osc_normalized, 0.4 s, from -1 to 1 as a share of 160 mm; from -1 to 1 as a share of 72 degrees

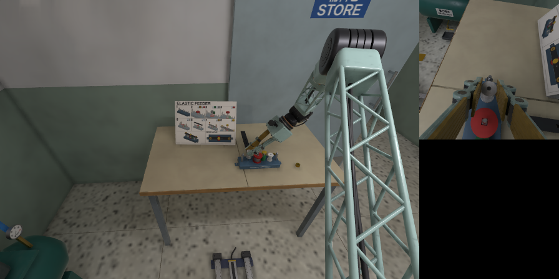R 874 -87 919, -1 67 -74, 100 0 0, 30. Camera 66 205 1670, 78 -5 -63, -6 -100 0

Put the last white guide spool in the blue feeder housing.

[0.000, 0.003, -0.177, 0.000, 0.000, 0.000, 0.71]
